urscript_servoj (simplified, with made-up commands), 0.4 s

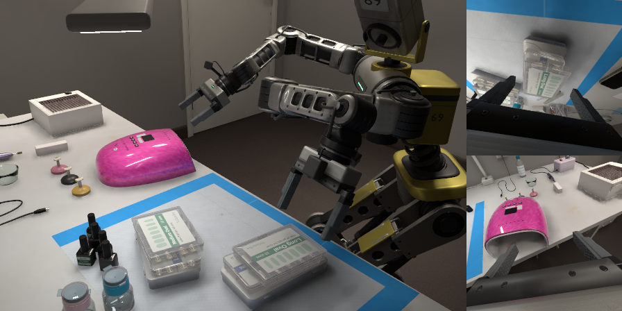R joints 102 32 -105 99 -135 43 64, 606 -40 108, 77 35 -53, 46 -88 9, 110. L joints 95 -8 74 128 104 96 100, 292 511 119, 37 29 -88, -61 79 0, 110. Torso joints 214. Camera 367 1191 576, 8 -89 -44, -100 -8 0
right: servoj([1.7788, 0.5523, -1.8392, 1.7293, -2.3624, 0.7574, 1.1153])
right: rq_move(0)
left: servoj([1.6606, -0.1415, 1.2984, 2.2257, 1.8100, 1.6690, 1.7469])
left: rq_move(0)
set_torso([0.214])

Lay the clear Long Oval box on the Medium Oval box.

right: servoj([1.7779, 0.5524, -1.8393, 1.7294, -2.3639, 0.7572, 1.1161])
left: servoj([1.5878, -0.1372, 1.4181, 2.1922, 1.9463, 1.5967, 1.7705])
